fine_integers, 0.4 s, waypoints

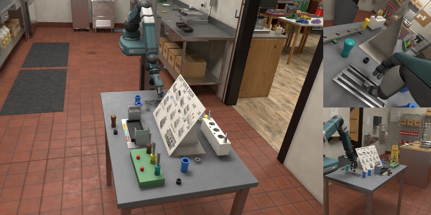R -23 595 917, -9 1 -100, 1 100 0, 30, tips 15 24 124, 21 69 125, 4 69 125. Base. Camera 449 2129 1714, -27 -83 -49, -96 27 7
-2334,59536,91650,-167,-30524,-76,2974,1524,2448,12400,2084,6920,12546,429,6924,12495,0,0,0

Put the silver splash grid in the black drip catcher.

-2260,59600,88197,-163,-30516,-105,2420,1524,2799,12400,2085,6620,12546,429,6724,12495,-7,0,-4
